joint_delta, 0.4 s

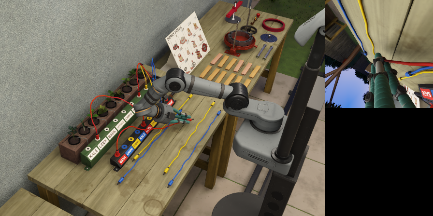R joints -10 -14 69 80 -57 104 -135, 455 2 43, -51 -68 -53, 33 41 -85, 16. Torso joints 755. Base. Camera -121 1398 1417, 35 -67 -66, -87 -49 3

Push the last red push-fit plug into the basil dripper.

R491518367453504583464490 B500500500
